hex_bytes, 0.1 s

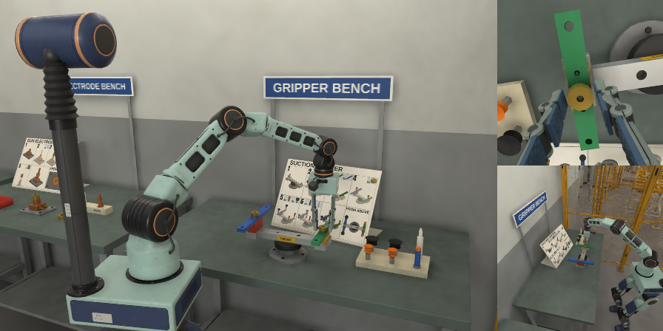R 241 590 1432, 1 100 3, -95 0 32, 38. Base. Camera 1581, -1 25 97, 100 3 0

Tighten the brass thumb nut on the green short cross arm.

7FF8017FB7F67FF55EBA2800800800
